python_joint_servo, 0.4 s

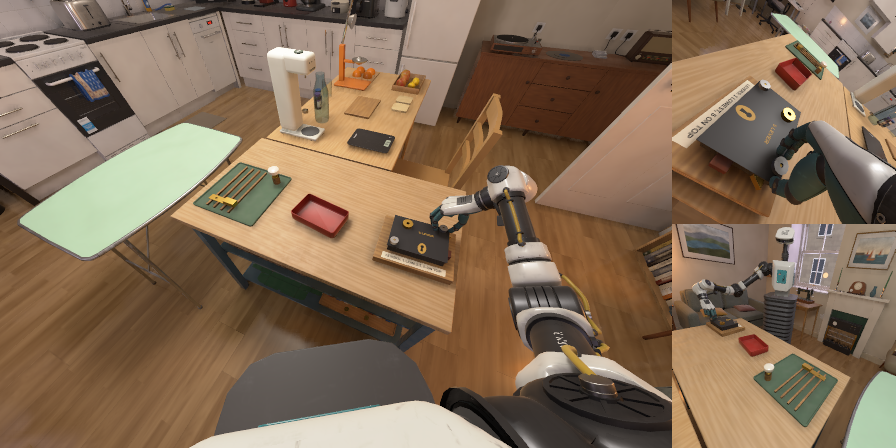R joints 30 42 75 72 -92 -66, 489 -430 839, -1 -1 -100, 48 88 -1, 32, tips 15 23 125, 24 71 126, 7 70 125, -10 40 61, -22 41 55. Torso joints 331. Base. Head -8 49. Camera 92 -16 1425, 61 -8 -78, -13 -99 0
arm.servo_j([0.516, 0.725, 1.313, 1.255, -1.604, -1.152])
arm.gripper.move(0.032)
arm.move_thumb(0.015, 0.023, 0.125)
arm.move_index(0.024, 0.071, 0.126)
arm.move_middle(0.007, 0.070, 0.125)
arm.move_ring(-0.010, 0.040, 0.061)
arm.move_little(-0.022, 0.041, 0.055)
torso.move(0.331)
base.move(0.000, 0.000, 0.000)
head.move(-0.133, 0.854)

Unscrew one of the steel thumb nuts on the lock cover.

arm.servo_j([0.189, 0.789, 1.702, 0.932, -1.174, -0.209])
arm.move_middle(0.007, 0.069, 0.125)
arm.move_ring(-0.010, 0.040, 0.064)
arm.move_little(-0.021, 0.039, 0.059)
